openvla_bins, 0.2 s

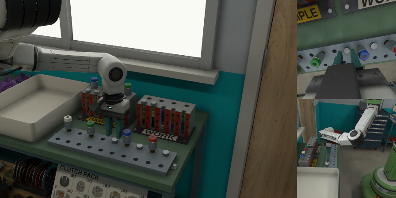R -115 113 1091, -2 90 44, 93 18 -33, 27. Base. Camera 1434, 2 -90 -44

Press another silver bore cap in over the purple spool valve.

128 137 132 128 128 128 74 128 128 128
